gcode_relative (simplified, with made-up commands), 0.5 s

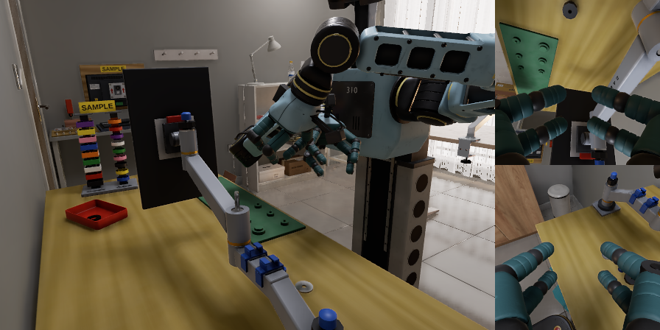R 309 175 986, 36 75 -56, 90 -44 0, 48, tips 19 -32 131, 19 32 131, -19 32 131, -19 -32 131. L 473 175 1029, 17 -53 -83, 95 31 0, 22, tips 19 20 111, 19 -18 111, -19 -18 111, -19 18 111. Base. Camera 794 665 1180, -47 -84 -27, -87 49 -4

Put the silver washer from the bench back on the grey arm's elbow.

T1 G91 G1 X0.0 Y0.0 Z0.0 A0.0 B0.0 C0.0 S48.8
T2 G91 G1 X-7.2 Y27.2 Z-72.3 A17.4 B6.4 C7.5 S38.5
T2 M100 (thumb) 0.0 6.8 1.4
T2 M100 (index) 0.0 -10.3 2.6
T2 M100 (middle) 0.0 -10.3 2.6
T2 M100 (ring) 0.0 10.3 2.6
